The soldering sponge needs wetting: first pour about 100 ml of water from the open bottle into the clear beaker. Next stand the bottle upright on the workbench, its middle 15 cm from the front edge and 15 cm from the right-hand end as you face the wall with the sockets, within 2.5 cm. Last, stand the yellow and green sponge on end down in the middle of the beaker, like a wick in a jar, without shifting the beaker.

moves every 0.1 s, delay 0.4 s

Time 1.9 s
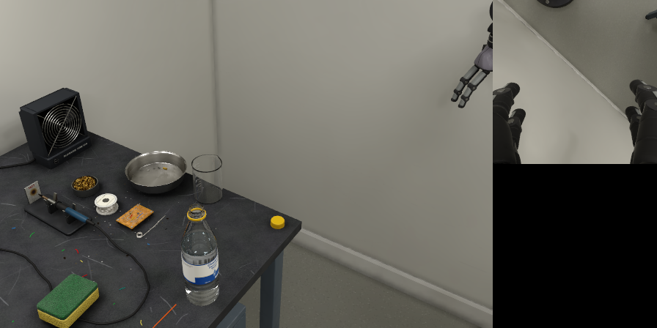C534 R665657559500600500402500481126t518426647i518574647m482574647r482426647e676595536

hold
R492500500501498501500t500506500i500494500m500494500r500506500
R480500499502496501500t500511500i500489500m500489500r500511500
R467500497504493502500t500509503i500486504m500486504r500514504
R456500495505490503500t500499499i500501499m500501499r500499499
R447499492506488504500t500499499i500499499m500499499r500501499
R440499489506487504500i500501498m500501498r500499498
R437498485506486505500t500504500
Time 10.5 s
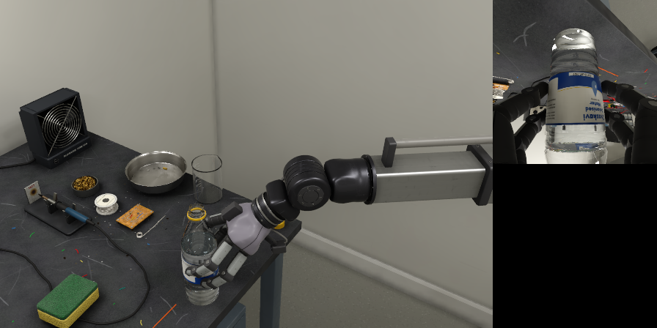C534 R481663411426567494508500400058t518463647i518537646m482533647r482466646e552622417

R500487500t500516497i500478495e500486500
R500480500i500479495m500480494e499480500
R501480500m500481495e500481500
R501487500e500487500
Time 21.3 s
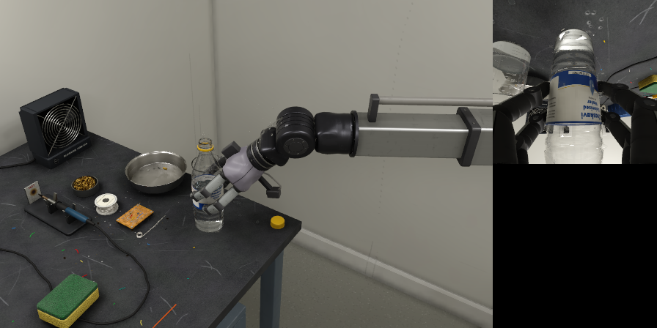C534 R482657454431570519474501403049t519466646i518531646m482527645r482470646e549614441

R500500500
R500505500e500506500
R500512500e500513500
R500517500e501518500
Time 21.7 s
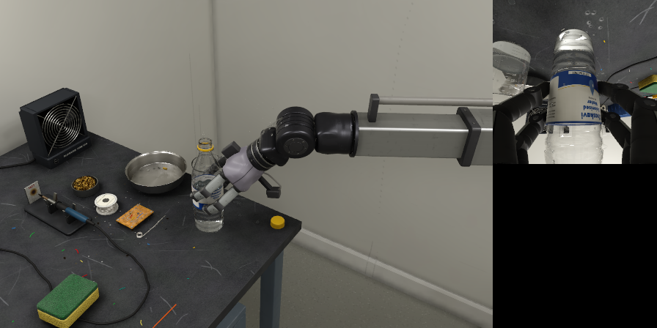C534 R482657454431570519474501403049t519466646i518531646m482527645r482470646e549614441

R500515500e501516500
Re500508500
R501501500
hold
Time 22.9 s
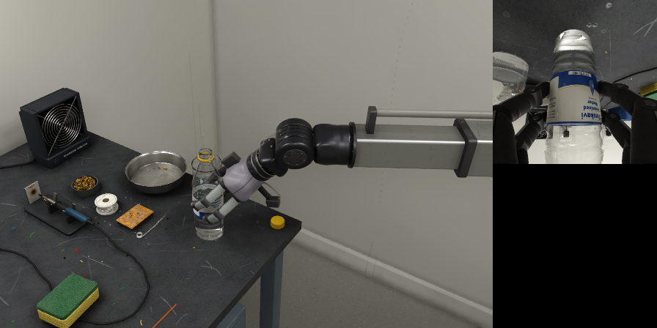C534 R481663454431570519474501403051t519465646i518533646m482528646r482470646e549620441

Rt500492500i500508500m500511500r500489500
Rt500485500i500515500m500520500r500481500
Rt500489500r500485500
Rt500497500i500507500m500509500r500493500
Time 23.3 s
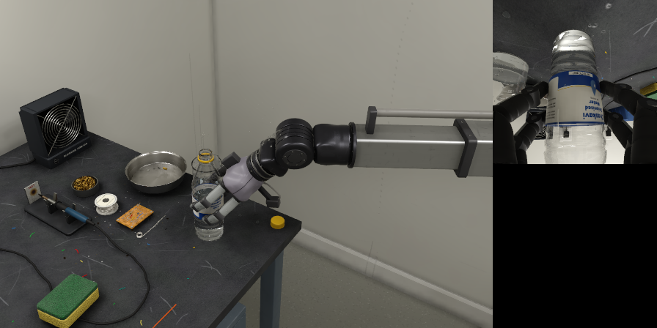C534 R482663454431570519474501403057t519462646i518536646m482532646r482467646e549620441

Ri500501500m500501500
hold
Ri500499500
hold
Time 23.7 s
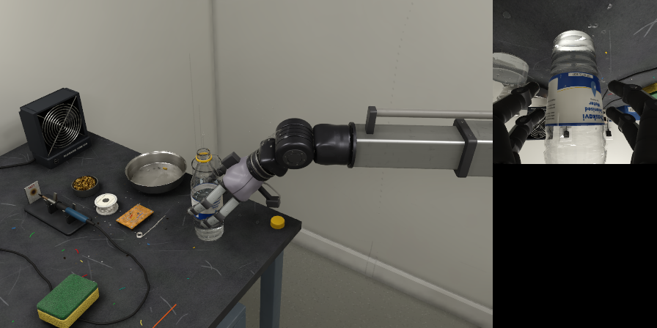C534 R482663454431570519474501403083t519450647i518549647m482549646r482451646e549620441

hold
hold
hold
hold
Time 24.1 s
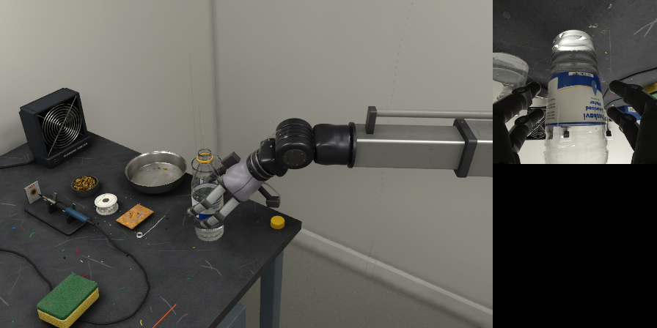C534 R482663454431570519474501403081t519452647i518549647m482549646r482451646e549620441

R504500499
R512500497
R524500493
R534501490
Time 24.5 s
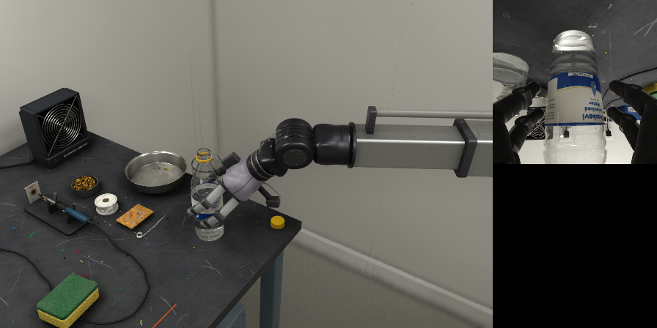C534 R482663454431570519474501403081t519452647i518549647m482549646r482451646e549620441

R538501481500496500500
R537502469500491498500
R523503459500487497500
R503504454500482497500
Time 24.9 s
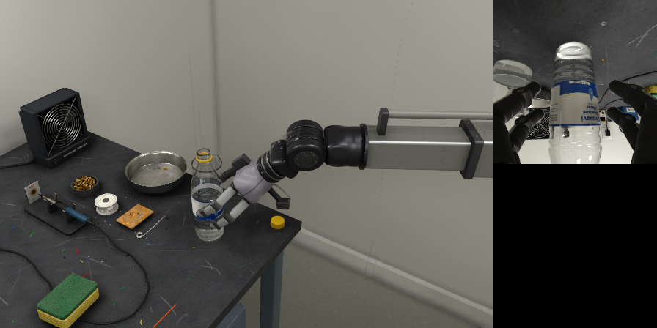C534 R488663452431570519474501403081t519452647i518549647m482549646r482451647e554620439

R483505453500479497500
R470504458501480498500
R462503462501480499500
R458502464501480499500
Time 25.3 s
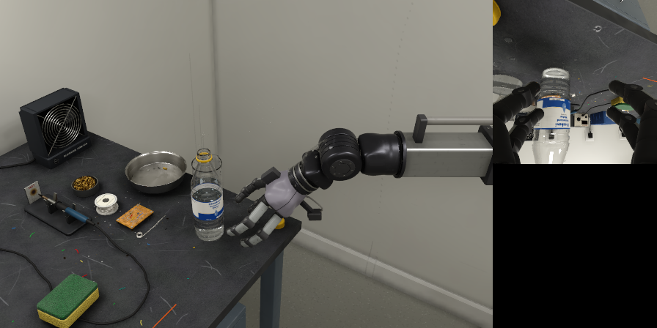C534 R500664437431572509488502401081t519452647i518548647m482549646r482451647e568620433

R454501468502480500500
R452500472502481500500
R449500476502481501500
R448500480503482501500
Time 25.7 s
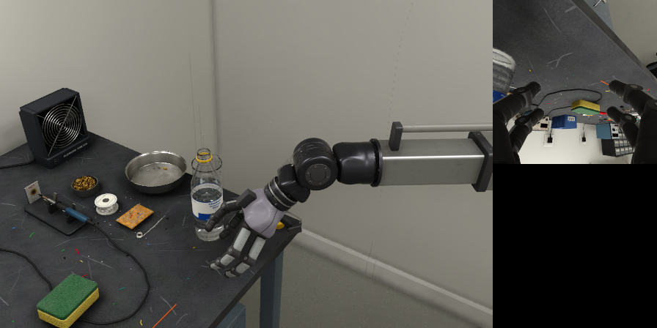C534 R485665418433574488521503402081t519452647i518548647m482549646r482451647e551620426

R445499485503482502500
R443500489503482502500
R442500494503483501500
R443501499504484501500
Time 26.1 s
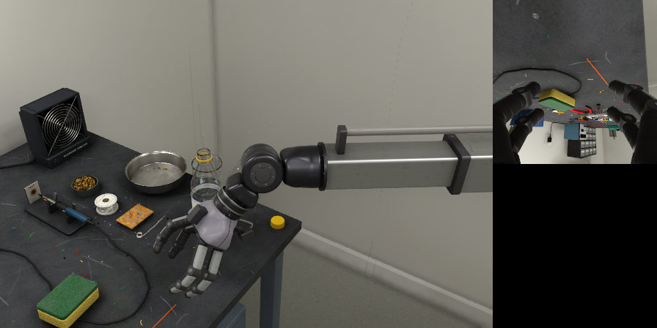C534 R467666408437574475544506410081t519452647i518548647m482549646r482451647e534620424

R447501504504485501500
R454502508504488501500
R465502509503491501500
R477501508502494500500
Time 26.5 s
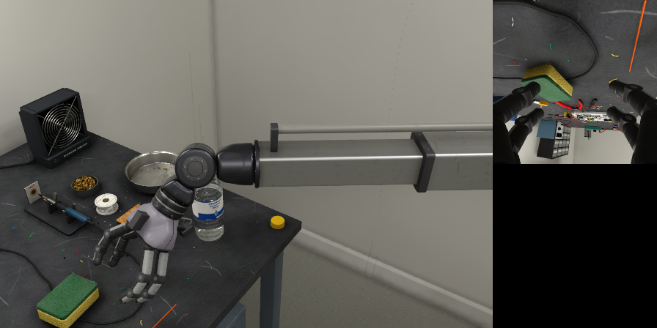C534 R443666404444574463564512424081t519452647i518548647m482549646r482451647e506620426

R486500506501496500500
R494500502
hold
hold
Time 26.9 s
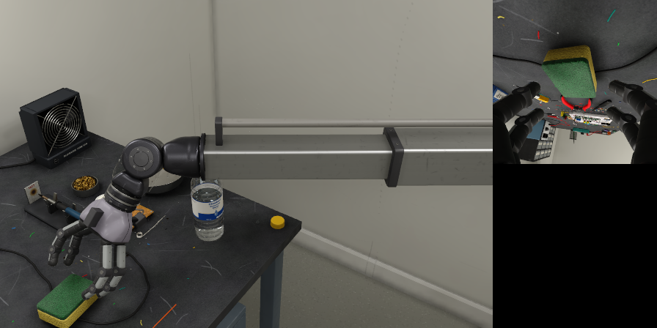C534 R425667407450576458577516438081t519452647i518548647m482549646r482451647e480620433

hold
R500502500
R500509500e500509499
R500517500e500517499
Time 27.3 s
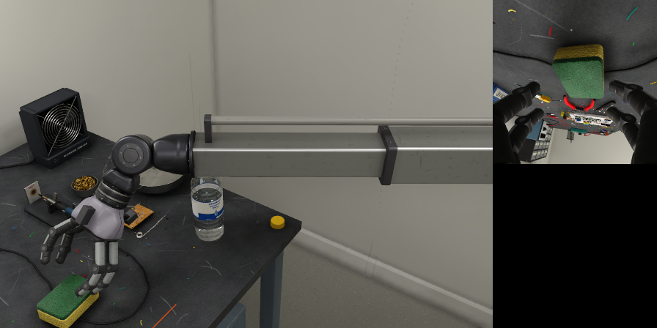C534 R423667408451576458577516439081t519452647i518548647m482549646r482451647e479620434

R500522500e500522499
R500520500e500520500
R500513500e500513500
hold
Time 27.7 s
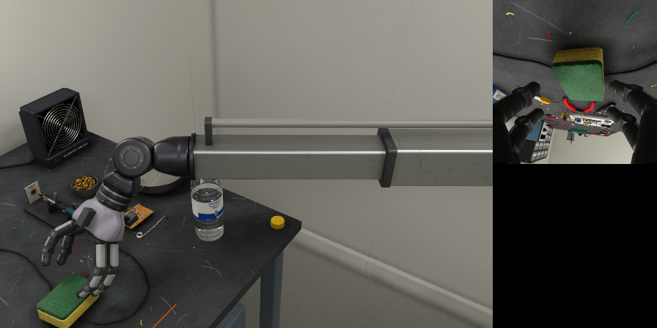C534 R423669408451576458577516439081t519452647i518548647m482549646r482451647e479621434

hold
hold
hold
Rt499509500i500491500
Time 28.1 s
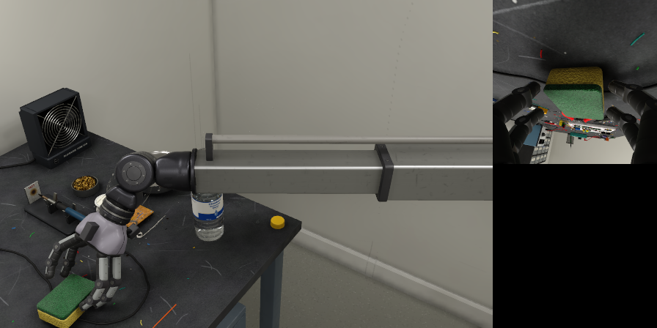C534 R423676408451576458577516439081t519452647i518548647m482549646r482451647e479629434

Rt499514500
Rt500513500i500491500
Rt500511500i500493500
Rt500511500i500493500
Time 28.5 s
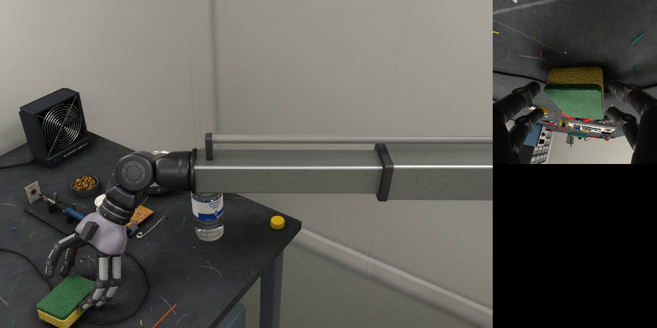C534 R423676408451576458577516439080t519452647i518548647m482549646r482451647e479629434

Rt500511500i500493500
Rt500511499i500493500
Ri500493500
Ri500493500
